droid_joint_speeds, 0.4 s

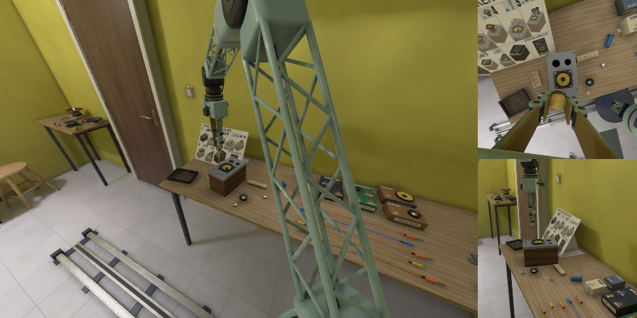R joints 3 32 85 0 63 72, 849 -41 312, 0 0 -100, -97 -26 0, 30. Torso joints 31. Base. Head -24 32. Camera 61 174 722, 77 -34 -54, -40 -92 0

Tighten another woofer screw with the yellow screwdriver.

[0.00, -0.01, 0.02, 0.01, -0.01, 1.51, 0.87, 0.000, 0.000, 0.000, 0.000, 0.00, 0.00]
